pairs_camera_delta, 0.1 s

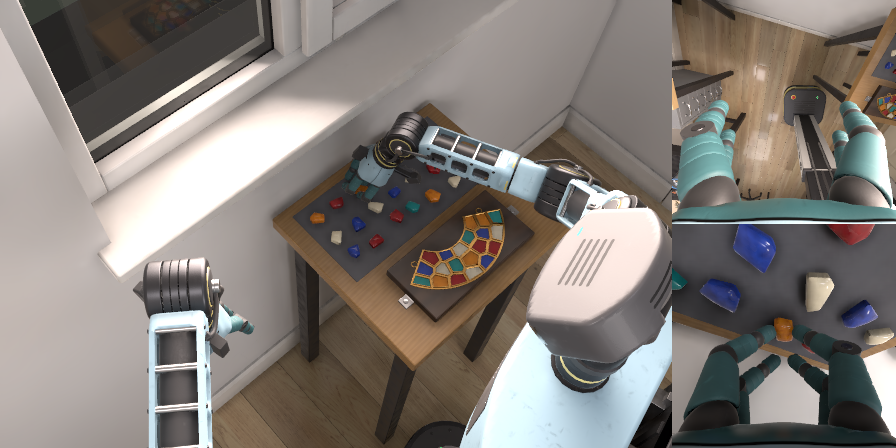R 41 -84 1579, -41 36 84, -24 84 -48, 15, tips 18 -15 131, 19 16 131, -19 12 130, -19 -12 130. L -175 179 1016, -2 49 87, 58 -71 41, 112, tips 19 66 131, 19 -66 131, -19 -66 131, -19 66 131. Base. Camera 1366, 2 -49 -87

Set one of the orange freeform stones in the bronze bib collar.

R: position x=+12 y=-11 z=-24 rotation rx=-0.1 ry=+1.5 rz=+2.6 grip=-15 thumb thumb_x=+0 thumb_y=+3 thumb_z=-1 index index_x=+0 index_y=-5 index_z=-2 middle middle_x=+0 middle_y=+0 middle_z=+0 ring ring_x=+0 ring_y=+0 ring_z=+0 | L: position x=+0 y=+0 z=+0 | base forward=+0 left=+0 turn_left=+0.0
